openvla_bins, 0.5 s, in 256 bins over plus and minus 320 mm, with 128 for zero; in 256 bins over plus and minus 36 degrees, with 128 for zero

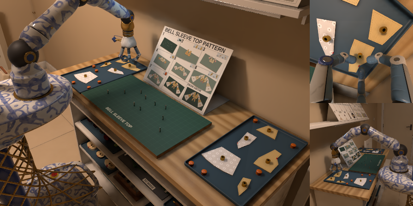R -145 -245 1555, 0 83 55, 78 -35 52, 28, tips 0 -21 133, 19 11 133, -19 11 133. Base. Camera 693, 0 -83 -55

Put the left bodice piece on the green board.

128 138 134 128 128 128 49 128 128 128 128 128 128 128 128 128 128 128 128
